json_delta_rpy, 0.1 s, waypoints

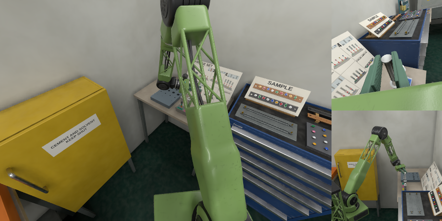R 697 -100 251, -21 -96 -19, -98 22 0, 22. Base. Head -5 44. Camera 22 187 741, 72 -6 -69, -9 -100 0

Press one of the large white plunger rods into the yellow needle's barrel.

{"arm": {"position": {"x": -0.4, "y": -0.9, "z": -8.2}, "rotation": {"roll": -0.5, "pitch": 0.3, "yaw": 0.1}, "grip": 0.00}, "base": {"forward": -0.1, "left": 0.1, "turn_left": 0.0}, "head": {"pan": -0.8, "tilt": 0.0}}
